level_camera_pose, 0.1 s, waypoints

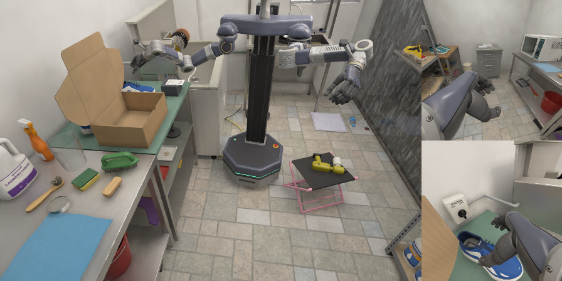R -509 553 1397, -66 73 -18, -32 -5 95, 84, tips 15 -3 124, 21 96 125, 4 96 126, -13 97 122, -28 97 106. L 448 473 820, -67 73 -13, 2 20 98, 41, tips 15 -19 124, 21 -75 125, 4 -75 125, -12 -75 122, -27 -77 109. Base. Camera 1616, -3 64 77, 100 5 0
R373638599434573482468495595084t500500500i500500500m500500500r500500500l500500500 L612618455433573487502520598041t500500500i500500500m500500500r500500500l500500500 B500500500

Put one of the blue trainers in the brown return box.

R367644601432573490479495598083 Lt500501500m500499500
